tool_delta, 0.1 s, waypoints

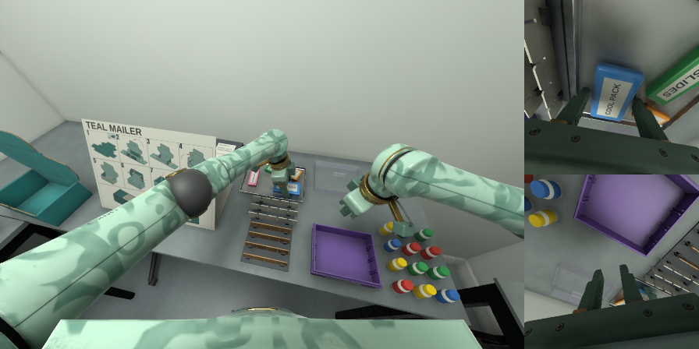R 237 431 243, 0 98 21, -87 10 -49, 26. L 95 546 401, 31 95 -7, 21 0 98, 66. Base. Head 0 50. Camera 565, 0 76 64, 100 0 0

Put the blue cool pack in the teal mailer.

R499500501500500501500 L501500502499500500496 B500499500 E500499
